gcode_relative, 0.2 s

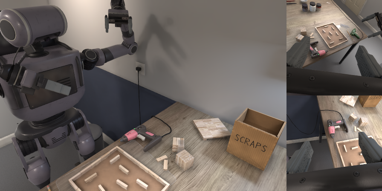R 362 -44 302, 31 78 -54, 93 -14 33, 94. L 262 303 443, 70 -58 -42, -62 -79 7, 94. Camera 968 -277 612, -60 63 -49, 72 69 0

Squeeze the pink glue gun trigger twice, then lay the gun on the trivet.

T2 G91 G1 X3.4 Y-2.2 Z-5.1 A0.4 B0.3 C-1.0 S68.0
